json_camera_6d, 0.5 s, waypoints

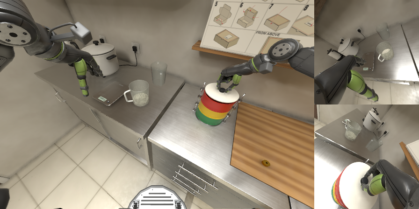R 320 -78 530, 0 69 72, -73 -50 48, 9, tips 15 29 124, 15 63 126, 7 45 63, -10 42 56, -22 42 51. L -226 -78 385, 0 69 72, 0 72 -69, 96, tips 15 12 123, 21 -106 124, 4 -106 125, -13 -107 122, -28 -104 102. Base. Head 0 46. Camera 541, 0 -69 -72
{"right": {"position": [0.320, -0.078, 0.530], "rotation": [-0.688, 0.520, -0.506, -0.726, -0.497, 0.476], "gripper": 0.009, "thumb": [0.015, 0.029, 0.124], "index": [0.015, 0.063, 0.126], "middle": [0.007, 0.045, 0.063], "ring": [-0.010, 0.042, 0.056], "little": [-0.022, 0.042, 0.051]}, "left": {"position": [-0.226, -0.078, 0.385], "rotation": [1.000, 0.002, 0.003, 0.001, 0.722, -0.691], "gripper": 0.096, "thumb": [0.015, 0.012, 0.123], "index": [0.021, -0.106, 0.124], "middle": [0.004, -0.106, 0.125], "ring": [-0.013, -0.107, 0.122], "little": [-0.028, -0.104, 0.102]}, "base": [0.000, 0.000, 0.000], "head": [0.000, 0.800]}

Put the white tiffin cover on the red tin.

{"right": {"position": [0.320, -0.071, 0.536], "rotation": [-0.688, 0.521, -0.505, -0.726, -0.498, 0.475], "gripper": 0.000, "thumb": [0.017, 0.047, 0.119], "index": [0.018, 0.045, 0.120], "middle": [0.006, 0.045, 0.063], "ring": [-0.011, 0.043, 0.056], "little": [-0.022, 0.041, 0.051]}, "left": {"position": [-0.227, -0.078, 0.385], "rotation": [1.000, 0.002, 0.003, 0.001, 0.723, -0.691], "gripper": 0.096, "thumb": [0.015, 0.012, 0.123], "index": [0.021, -0.106, 0.124], "middle": [0.004, -0.106, 0.125], "ring": [-0.013, -0.107, 0.122], "little": [-0.028, -0.104, 0.102]}, "base": [0.000, 0.000, 0.000], "head": [0.001, 0.800]}
